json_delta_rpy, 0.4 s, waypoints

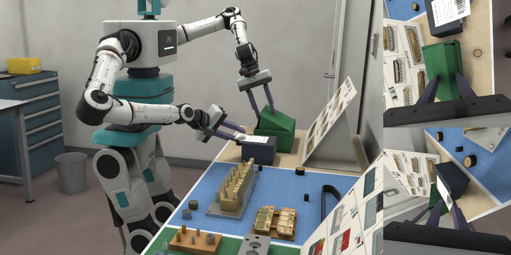R 443 -97 89, 59 69 -41, -57 0 -82, 30. L 517 113 124, 37 -1 -93, -93 2 -37, 52. Base. Camera 676 -1444 483, -28 92 -26, 96 29 0

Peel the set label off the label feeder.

{"right": {"position": {"x": 2.8, "y": -0.3, "z": 4.5}, "rotation": {"roll": 0.0, "pitch": 0.1, "yaw": 0.0}, "grip": 0.00}, "left": {"position": {"x": -8.0, "y": 0.7, "z": -10.9}, "rotation": {"roll": 0.7, "pitch": 12.7, "yaw": 0.1}, "grip": 0.53}, "base": {"forward": 0.0, "left": 0.1, "turn_left": 0.0}}
